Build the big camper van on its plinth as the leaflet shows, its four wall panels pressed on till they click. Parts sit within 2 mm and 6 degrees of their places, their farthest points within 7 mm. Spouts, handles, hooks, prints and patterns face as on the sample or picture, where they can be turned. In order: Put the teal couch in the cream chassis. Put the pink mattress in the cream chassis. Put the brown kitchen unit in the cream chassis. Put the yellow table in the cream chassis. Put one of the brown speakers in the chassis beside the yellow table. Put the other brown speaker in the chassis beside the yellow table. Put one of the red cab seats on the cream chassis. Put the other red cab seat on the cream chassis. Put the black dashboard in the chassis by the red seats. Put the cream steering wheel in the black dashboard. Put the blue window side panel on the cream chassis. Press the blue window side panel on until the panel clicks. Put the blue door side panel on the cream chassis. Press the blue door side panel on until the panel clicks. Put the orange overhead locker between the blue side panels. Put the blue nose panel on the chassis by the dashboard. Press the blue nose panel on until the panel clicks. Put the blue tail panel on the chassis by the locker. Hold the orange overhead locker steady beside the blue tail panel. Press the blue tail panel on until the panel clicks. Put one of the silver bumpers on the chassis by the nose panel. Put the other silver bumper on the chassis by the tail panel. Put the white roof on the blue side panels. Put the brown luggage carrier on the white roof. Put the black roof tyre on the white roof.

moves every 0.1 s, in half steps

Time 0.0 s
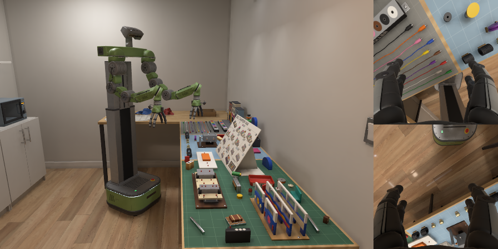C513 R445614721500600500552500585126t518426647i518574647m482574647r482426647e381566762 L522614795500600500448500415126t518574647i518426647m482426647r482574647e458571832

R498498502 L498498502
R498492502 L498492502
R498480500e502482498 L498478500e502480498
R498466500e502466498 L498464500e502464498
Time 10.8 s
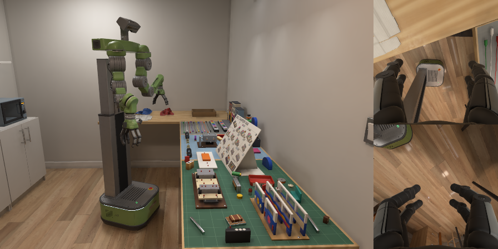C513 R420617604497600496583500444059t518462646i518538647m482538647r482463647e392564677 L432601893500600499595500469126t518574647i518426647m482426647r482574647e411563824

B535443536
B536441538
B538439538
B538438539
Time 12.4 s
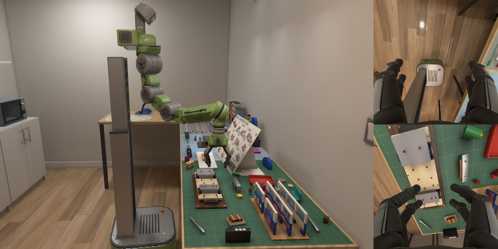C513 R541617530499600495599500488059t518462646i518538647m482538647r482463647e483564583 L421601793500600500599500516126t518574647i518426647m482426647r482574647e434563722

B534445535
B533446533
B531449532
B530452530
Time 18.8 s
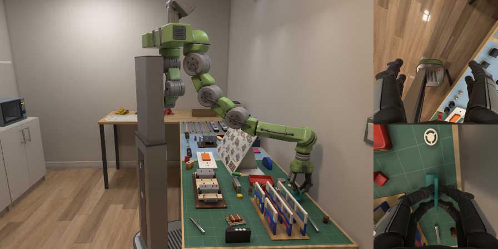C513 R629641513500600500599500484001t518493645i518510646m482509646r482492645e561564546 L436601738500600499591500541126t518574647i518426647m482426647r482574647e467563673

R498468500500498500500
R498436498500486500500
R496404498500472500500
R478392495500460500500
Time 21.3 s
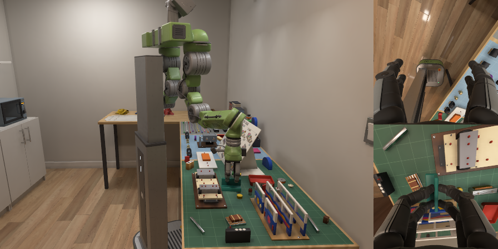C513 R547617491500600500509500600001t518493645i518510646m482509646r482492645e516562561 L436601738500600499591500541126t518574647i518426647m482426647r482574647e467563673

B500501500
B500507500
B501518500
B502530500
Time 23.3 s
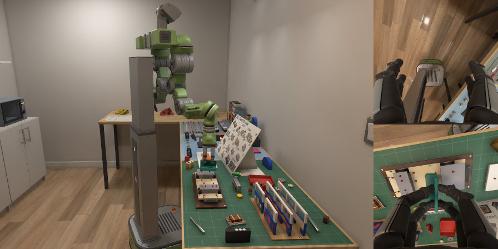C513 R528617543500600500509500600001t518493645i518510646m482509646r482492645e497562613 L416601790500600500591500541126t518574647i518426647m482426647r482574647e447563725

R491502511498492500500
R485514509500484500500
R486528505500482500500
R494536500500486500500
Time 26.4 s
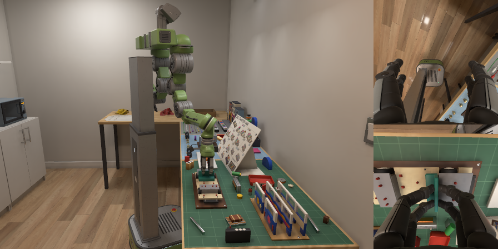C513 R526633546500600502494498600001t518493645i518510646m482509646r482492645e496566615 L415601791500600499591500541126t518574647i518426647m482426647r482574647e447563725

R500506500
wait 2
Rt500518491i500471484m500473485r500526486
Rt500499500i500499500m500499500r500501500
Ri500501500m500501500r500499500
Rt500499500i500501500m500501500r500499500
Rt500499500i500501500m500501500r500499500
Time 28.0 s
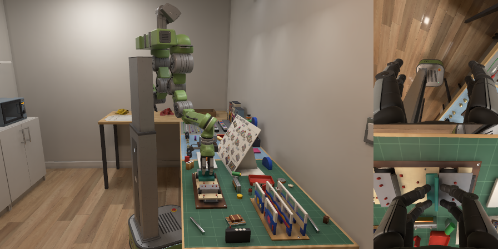C513 R526632546500600502494498600017t518483647i518516647m482516646r482484646e496566615 L415601791500600499591500541126t518574647i518426647m482426647r482574647e447563725

R498468500
R498478500
R500490500
hold
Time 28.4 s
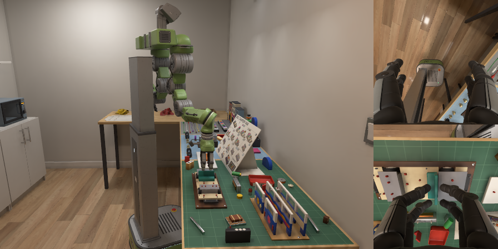C513 R526627546500600502494498600017t518483647i518516647m482516646r482484646e496564615 L415601791500600499591500541126t518574647i518426647m482426647r482574647e447563725

hold
R500500500
R504492496t500495500i500505500m500506500r500494500
R509478491500502500500t500489500i500511500m500511500r500489500
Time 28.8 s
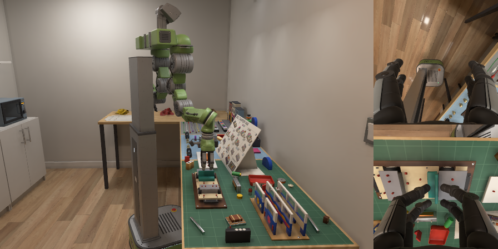C513 R526626545500600502494498600022t518481647i518519647m482519646r482481646e496564615 L415601791500600499591500541126t518574647i518426647m482426647r482574647e447563725

R525458476500504500500t500485500i500516500m500516500r500484500
R546438457500506500500t500483500i500518500m500518500r500482500
R563426444500508500500t500483500i500519500m500519500r500481500
R566422438498510500500t500482500i500519500m500519500r500481500
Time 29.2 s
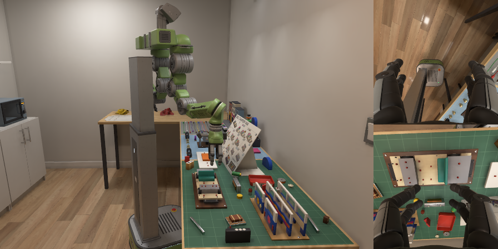C513 R537612536500600502499498600064t518459647i518540647m482540647r482460647e501560605 L415601791500600499591500541126t518574647i518426647m482426647r482574647e447563725

R566422438498512498500t500484500i500517500m500517500r500483500
R568422440500514498500
R566422440500512500500r500494500
R566420440498512500500
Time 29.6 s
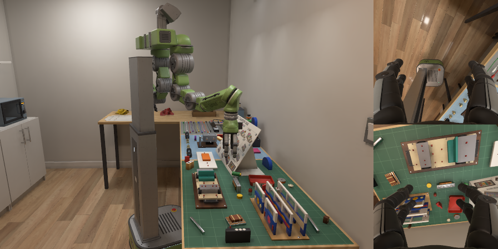C513 R551596523500600502509498600090t518447647i518553647m482553647r482447647e512550588 L416601791500600499591500541126t518574647i518426647m482426647r482574647e447563726

R566418440498512498500
R566420440498512498500
R563424442498510498500
R555430449498508498500
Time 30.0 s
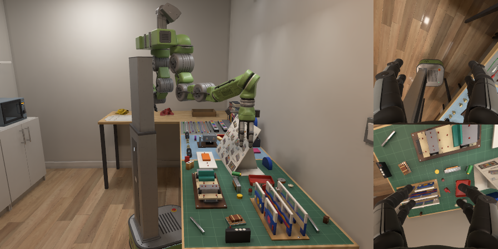C513 R565579510500600502517498599091t518446647i518553647m482553647r482446647e524536574 L416601790500600499591500541126t518574647i518426647m482426647r482574647e447563726

R542444461498506498500
R527462474498504500500
R513480487
R504490496
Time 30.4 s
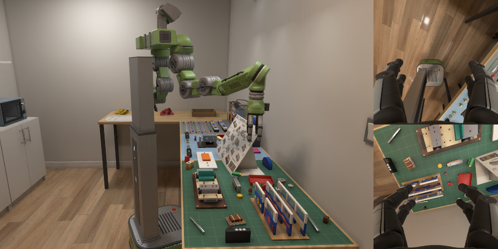C513 R571573505500600501520499598091t518446647i518553647m482553647r482446647e529528567 L416601790500600499591500541126t518574647i518426647m482426647r482574647e447563725

R498496500498500498500
hold
hold
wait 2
R498498504
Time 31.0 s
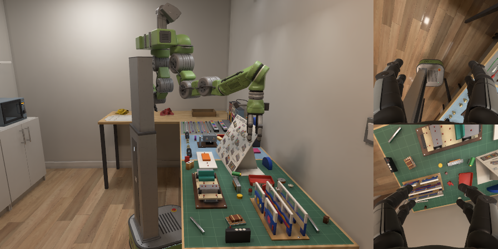C513 R571573505500600501520499598091t518446647i518553647m482553647r482446647e529528567 L416601790500600500591500541126t518574647i518426647m482426647r482574647e447563725

hold
hold
hold
B501501501
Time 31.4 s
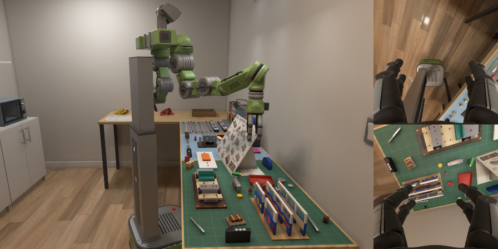C513 R571573505500600501520499598091t518446647i518553647m482553647r482446647e529528567 L416601790500600500591500541126t518574647i518426647m482426647r482574647e447563725

B505506505
B511515510
B517523515
R501492516 B521531519
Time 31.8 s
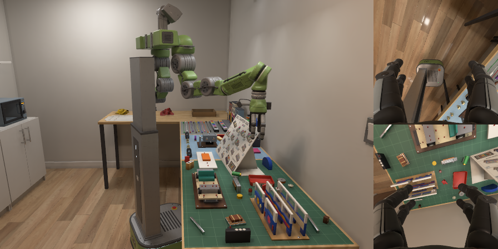C513 R577573516501600501516499599091t518446647i518553647m482553647r482446647e533528576 L413601796500600500590500544126t518574647i518426647m482426647r482574647e446563732

B526538524
B530544528
B533548532
B535552534
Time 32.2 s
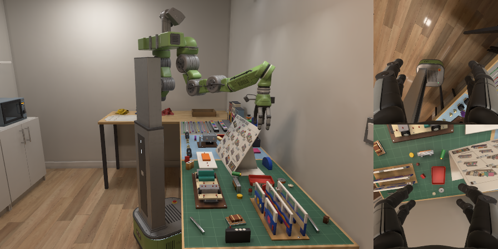C513 R594572553500600501507499600091t518446647i518553647m482553647r482446647e543528605 L405601817500600499585500552126t518574647i518426647m482426647r482574647e444563753

B537554536
B539557537
B539557537
B539557537
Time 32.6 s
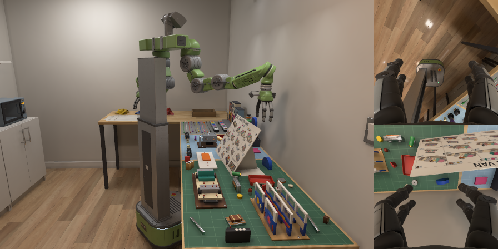C513 R609573598500600501496499600091t518446647i518553647m482553647r482446647e553528643 L393601839500600500579500561126t518574647i518426647m482426647r482574647e439563780

B537555536
B535552534
B533548531
B530543528
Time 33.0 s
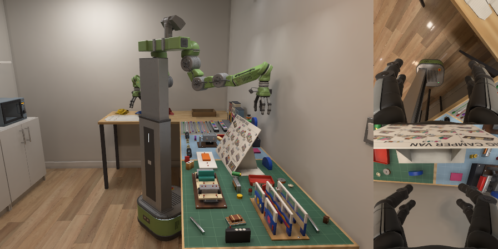C513 R619572640500600500486500599091t518446647i518553647m482553647r482446647e559528681 L379602859500600499573500569126t518574647i518426647m482426647r482574647e431563805

B526537524
B521530520
B516523515
B511515510
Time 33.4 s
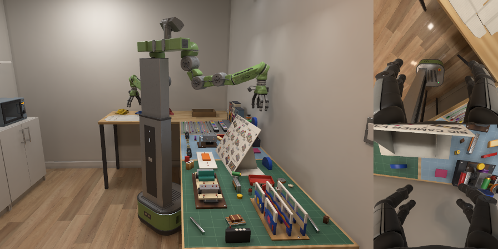C513 R622572664500600500481500598091t518446647i518553647m482553647r482446647e560528703 L371602869501600499569500573126t518574647i518426647m482426647r482574647e425563819

B505507505
hold
hold
hold
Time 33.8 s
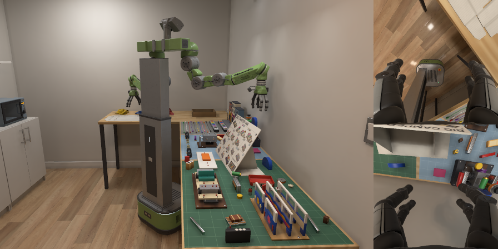C513 R623573665500600501481499598091t518446647i518553647m482553647r482446647e561528706 L370601869500600500568500573126t518574647i518426647m482426647r482574647e424563821

hold
hold
hold
hold
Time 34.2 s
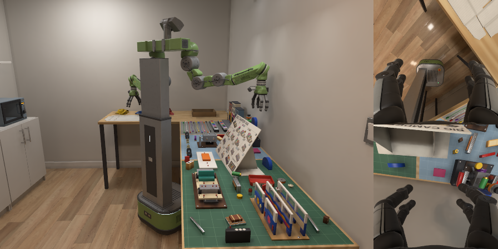C513 R623572665500600501480499598091t518446647i518553647m482553647r482446647e561528706 L370601869500600500568500573126t518574647i518426647m482426647r482574647e424563821

hold
hold
R498520500500502500500
R496544502500504500500
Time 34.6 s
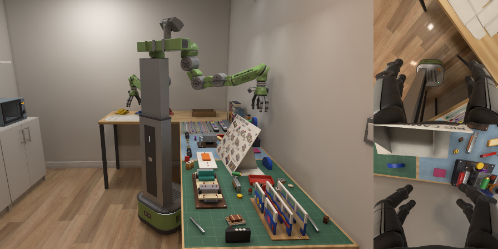C513 R623576665500600501481499598091t518446647i518553647m482553647r482446647e561529707 L370601869500600500568500573126t518574647i518426647m482426647r482574647e424563821

R492576506500508500500
R491602509500510500500
R491618511500512500500
R492618508498514498500
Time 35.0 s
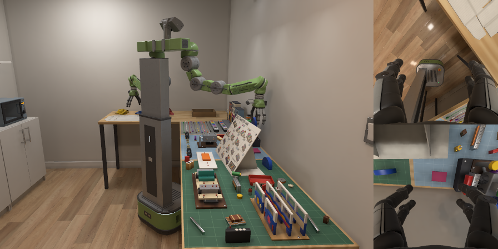C513 R621598667499600501489499599091t518446647i518553647m482553647r482446647e558543708 L370601869500600500568500573126t518574647i518426647m482426647r482574647e424563821

R492610508498514498500
R492598508500510498500
R494566504
R496540500498502498500
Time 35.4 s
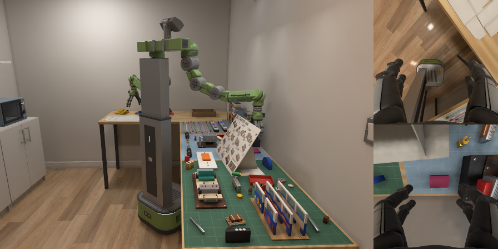C513 R620616668500600501495499600091t518446647i518553647m482553647r482446647e556552710 L370601869500600500568500573126t518574647i518426647m482426647r482574647e424563821

R498516500
hold
R498496502500500500500
hold
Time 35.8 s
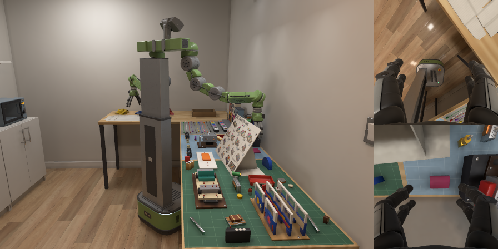C513 R620618668500600500496500600091t518446647i518553647m482553647r482446647e556554710 L370601869500600500568500573126t518574647i518426647m482426647r482574647e424563821

R500498500
hold
R498502500
R500518504
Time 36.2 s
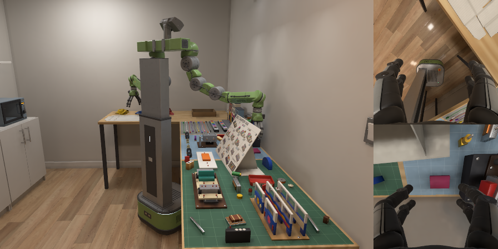C513 R620618668500600500496500600091t518446647i518553647m482553647r482446647e556553710 L370601869500600500568500573126t518574647i518426647m482426647r482574647e424563821

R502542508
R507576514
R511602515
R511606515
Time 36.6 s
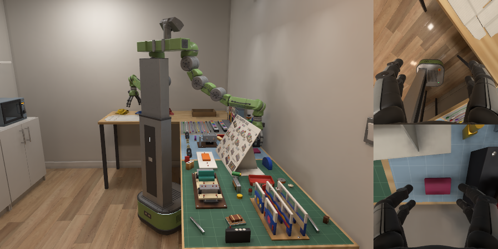C513 R622636671499600500496500600091t518446647i518553647m482553647r482446647e558555710 L370601869500600500568500573126t518574647i518426647m482426647r482574647e424563821

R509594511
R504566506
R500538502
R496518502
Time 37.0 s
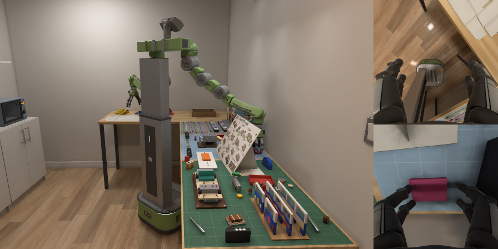C513 R624647671501600499496501600091t519446647i518553647m482553647r482446646e564551708 L370601869501600500568500573126t518574647i518426647m482426647r482574647e424563821

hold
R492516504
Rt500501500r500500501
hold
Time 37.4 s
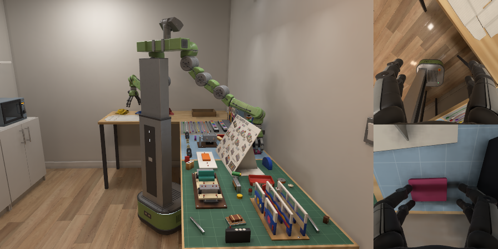C513 R624647671501600497496503600092t519446647i518553647m482553647r482446646e564552708 L370602870501600499568500573126t518574647i518426647m482426647r482574647e424563821

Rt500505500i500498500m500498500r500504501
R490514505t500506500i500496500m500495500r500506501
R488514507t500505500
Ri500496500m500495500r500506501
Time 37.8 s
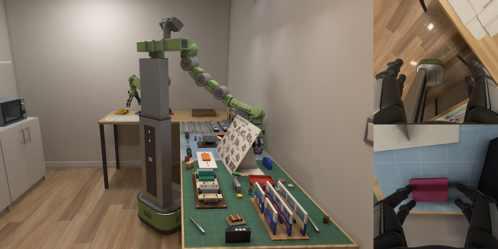C513 R624647671501600497496503600086t519448646i518550647m482549647r482448646e564553708 L370602869501600500568500573126t518574647i518426647m482426647r482574647e424563821

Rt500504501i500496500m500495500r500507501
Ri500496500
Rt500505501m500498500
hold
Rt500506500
